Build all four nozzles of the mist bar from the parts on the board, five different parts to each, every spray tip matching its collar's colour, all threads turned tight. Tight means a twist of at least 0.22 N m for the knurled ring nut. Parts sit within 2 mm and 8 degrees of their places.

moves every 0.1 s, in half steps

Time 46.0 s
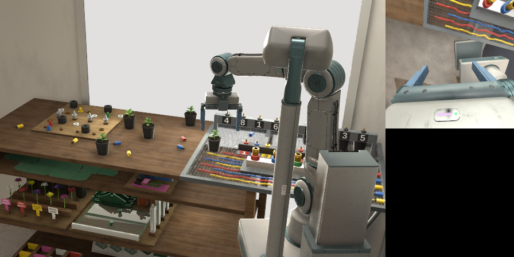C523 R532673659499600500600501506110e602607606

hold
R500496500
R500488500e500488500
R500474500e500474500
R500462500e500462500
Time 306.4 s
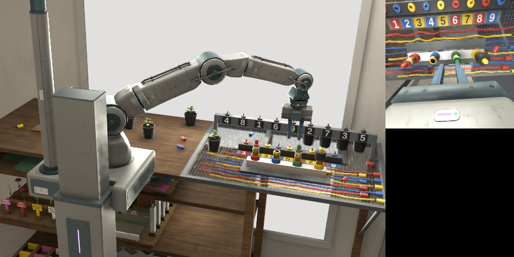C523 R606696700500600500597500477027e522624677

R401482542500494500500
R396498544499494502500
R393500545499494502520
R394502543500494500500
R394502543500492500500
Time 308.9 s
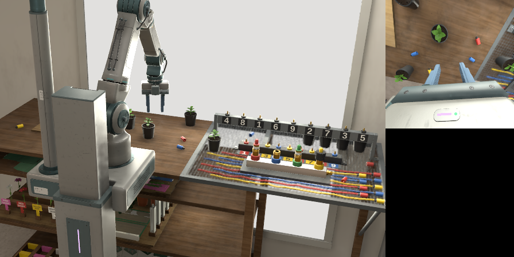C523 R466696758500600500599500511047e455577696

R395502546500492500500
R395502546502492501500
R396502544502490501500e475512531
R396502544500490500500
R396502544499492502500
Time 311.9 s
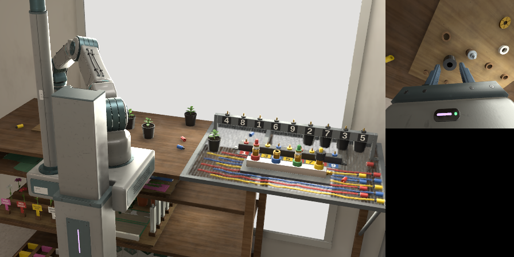C523 R357723803500600500592500539047e402628738

R500540500
R500534500
R500522500
R501510498
hold
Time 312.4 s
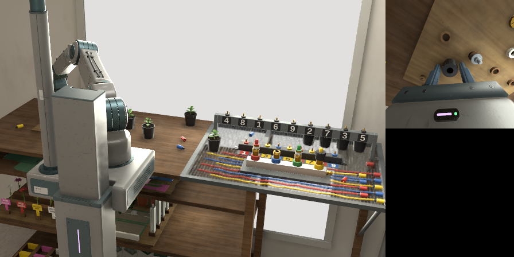C523 R357729803500600500592500539047e401632739

R500500500
hold
R500500500500498500478
hold
hold
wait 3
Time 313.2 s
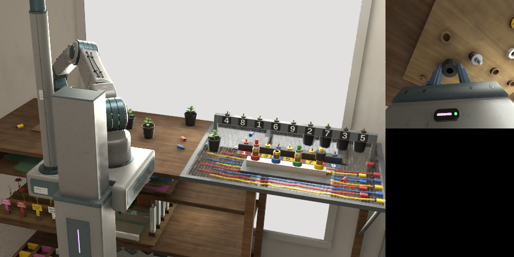C523 R357729803500600500592500540036e401632739

R502486501
R502466501
R500438500
R503414499500498500500
R513398494500494500500
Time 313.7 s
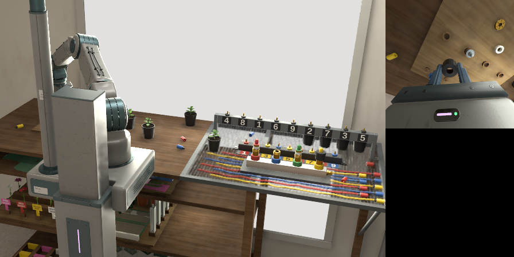C523 R357715803500600500591500541036e403625737

R530394488500492500500
R553406478500492500500
R576424469500492500500
R592450460497490501500e573420466
R602470455497490501500e576430464
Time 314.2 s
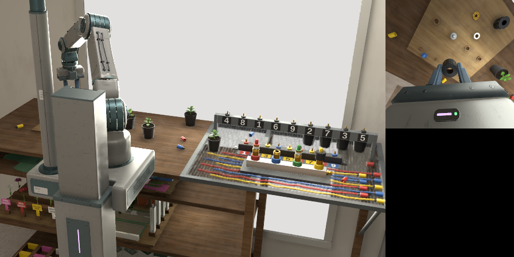C523 R375696795500600500588500548036e416604728

R607486455498490499500e572440463
R607494455498488499500
R607498455498488499500
R608500453500488500500
R608500453500488500500
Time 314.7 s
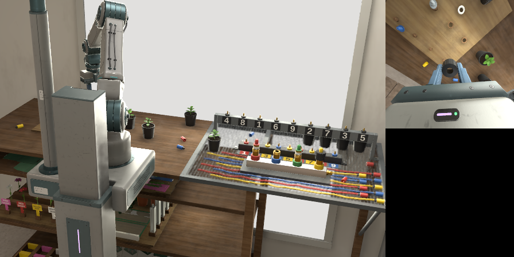C523 R403695784500600500582500557036e433590718

R608498453498488499500
R609498456498488499500
R607500455500488500500
R607500455500488500500
R608500453498488499500
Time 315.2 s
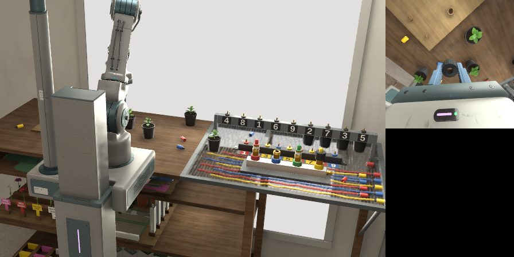C523 R431695772500600500575500566036e446581707

R607498455498488499500
R607498455500488500500
R607500455500486500500
R610500454500486500500
R609500456500488500500
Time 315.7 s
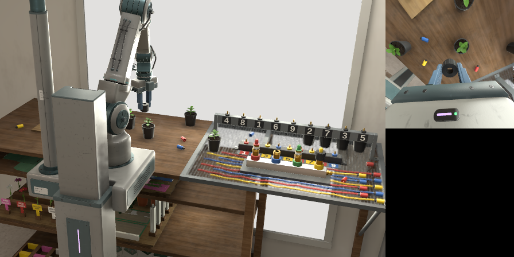C523 R460695760499600500567500574036e457577696

R607498455500488500500
R607500455498486499500
R608500453498486499500
R608500453500486500500
R608500453501488498500
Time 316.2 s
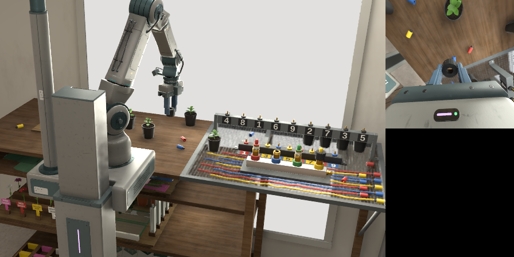C523 R488695748499600500557500582036e467577688

R607500455501488498500
R607500455500486500500
R607500455500486500500
R607500455500488500500
R607500455498488499500
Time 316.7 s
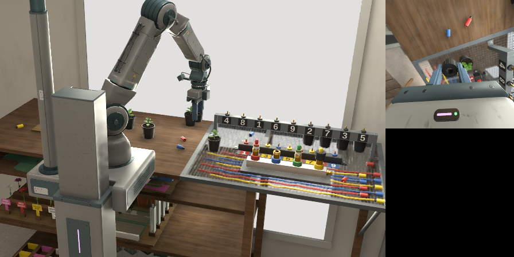C523 R513695738499600500548500588036e478579682

R607500455498486499500
R608500453501486498500
R608500453501488498500
R607500455500488500500
R607502455500488500500
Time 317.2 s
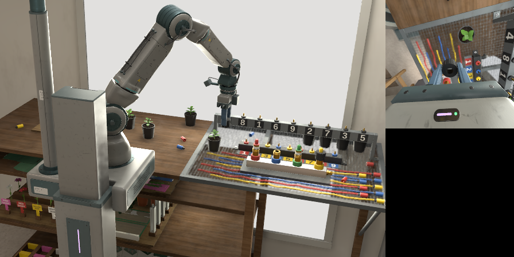C523 R544694725499600500536500593036e491585676

R607502455500488500500
R608500453500490500500
R607500455501490498500
R607502455501488498500
R607500455500488500500
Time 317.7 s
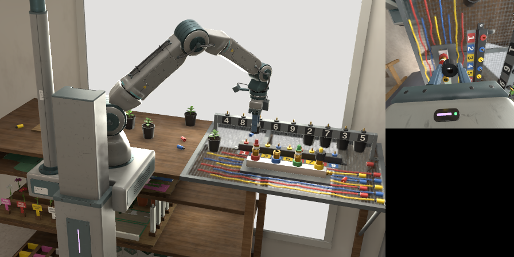C523 R573695713499600500526500597036e505596671

R607500455498490499500
R607502455499490497500
R607502455501490498500
R607500455500492500500
R602502457500492500500
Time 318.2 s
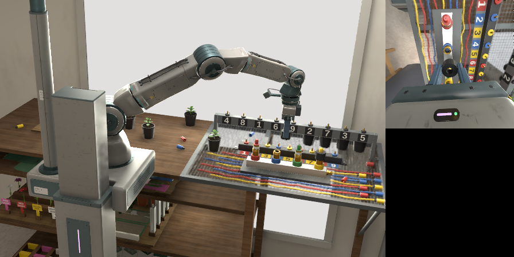C523 R601695701499600500518500598036e520616669

R580506468499492497500
R556506476499492497500
R528502487
hold
hold
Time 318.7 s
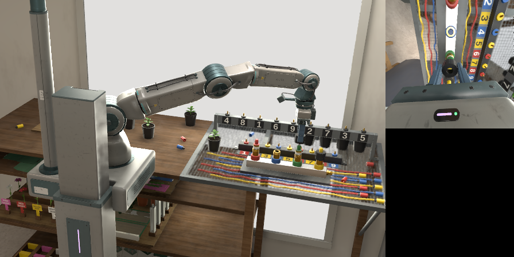C523 R611696697500600500513500599036e527633671

R499498502
hold
hold
R500514500
R500530500
R500542500
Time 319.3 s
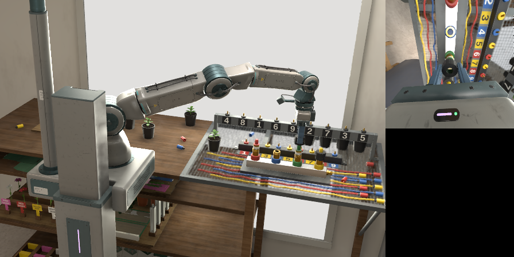C523 R611699697500600500513500599036e527634671

R502540501
R500534500
R500530500
R499528497
R500524500
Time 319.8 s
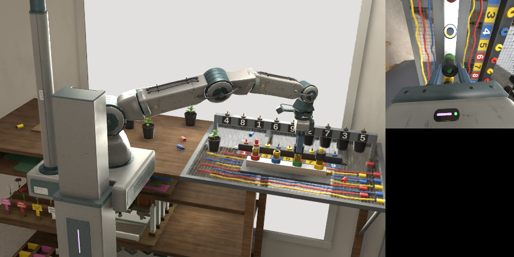C523 R611707697500600500513500599036e528637671

R500514500
hold
hold
R501506503500542500500
R500506504501586498500
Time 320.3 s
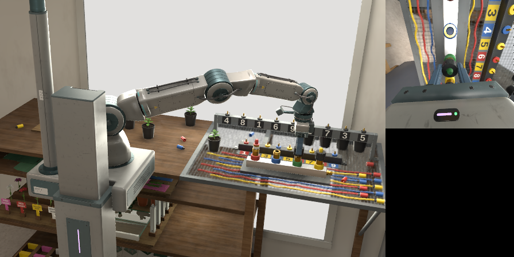C523 R611709697500600500523500597036e528638671

R500506504501608498500
R502504505501610498500
R502504505500610500500
R503504503501610498500
R505504504499610497500
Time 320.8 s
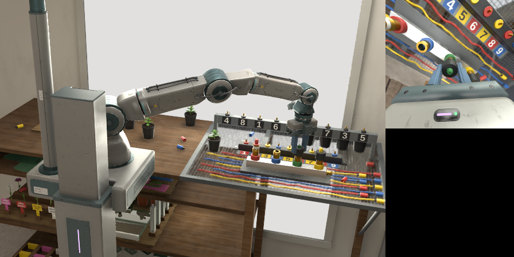C523 R611709697500600500594500535036e528638674

R505502504499610497500
R505502504499610497500
R506502502499610497500
R506502502499610497500
R506500502499610497500
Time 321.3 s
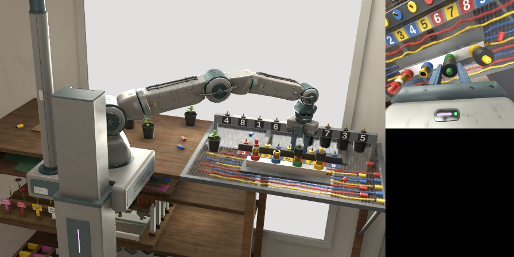C523 R612709697499600501587501450036e528639676

R506500502497610497500
R504500500497610497500
R504500500497610497500
R504500500497610497500
R504500500497610497500
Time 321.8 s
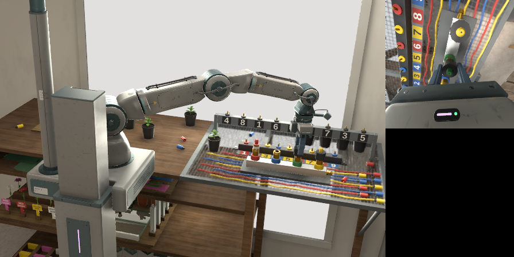C523 R612709697499600501497501400036e527639678

R503500499497610497500
R503500499496610499500
R503500499496610499500
R501500498496610499500
R501500498496610499500
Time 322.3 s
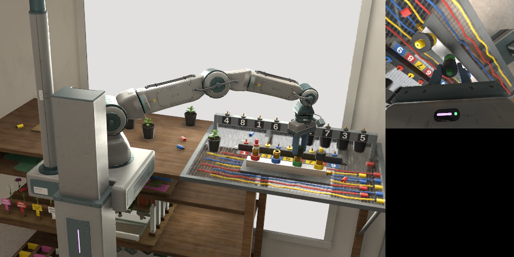C523 R612709696500600502415501447036e526638680

R500500500496610499500
R500500500496604499500
R500500500498566499500
R500500500498526499500
hold
